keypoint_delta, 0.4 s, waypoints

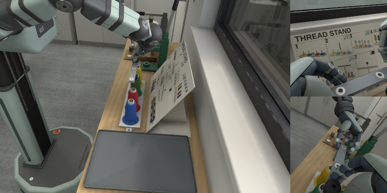R -13 423 788, -37 93 10, 23 -1 97, 24, tips 13 21 105, 20 56 105, 6 58 106, -9 33 56. L -6 438 921, -5 70 -71, -100 0 7, 22, tips 12 -22 104, 20 -57 105, 6 -56 105, -8 -34 55. Base. Camera 1430, 4 62 78, 100 -7 0

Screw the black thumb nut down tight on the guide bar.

R491500483511500556522501510t505540478i498479491m499478489r500500497 L500500500495500500504500499t500500500i500500500r500500500 B500500500
